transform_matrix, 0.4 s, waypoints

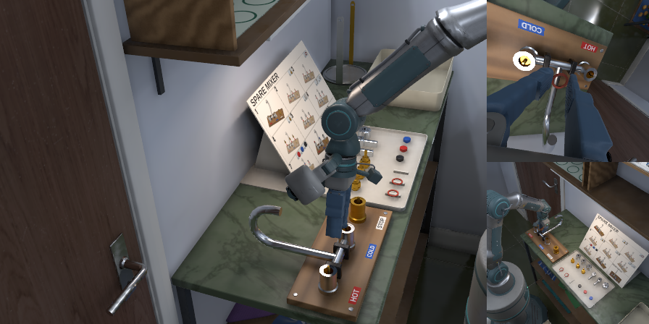R 320 362 122, -13 21 -97, -49 83 25, 26. Base. Camera -363 1015 924, 70 -45 -55, -58 -81 -8
matrix: -0.861 -0.491 -0.132 0.320 -0.508 0.835 0.212 0.362 0.006 0.249 -0.968 0.122; gripper: 0.026
base: 0.000 0.000 0.000

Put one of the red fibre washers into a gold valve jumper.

matrix: -0.862 -0.489 -0.134 0.292 -0.507 0.832 0.224 0.435 0.002 0.261 -0.965 0.115; gripper: 0.000
